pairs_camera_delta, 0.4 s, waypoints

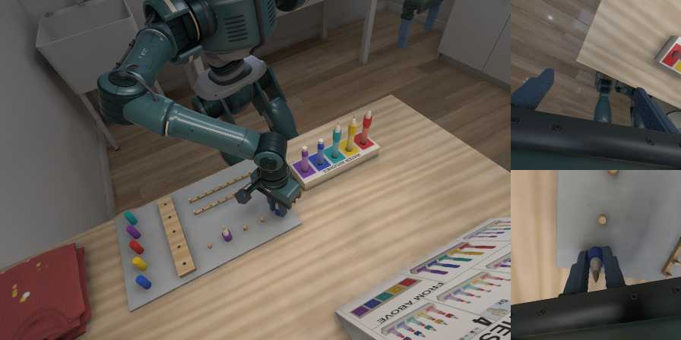R 58 98 721, 13 65 75, -75 -43 50, 20. L 425 -361 757, 14 64 75, -77 55 -32, 110. Base. Camera 640, -14 -64 -75

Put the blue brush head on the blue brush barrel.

R: position x=+9 y=-64 z=-42 rotation rx=-2.6 ry=-11.5 rz=-13.8 grip=-8 | L: position x=+0 y=+0 z=+0 | base forward=+0 left=+0 turn_left=+0.0
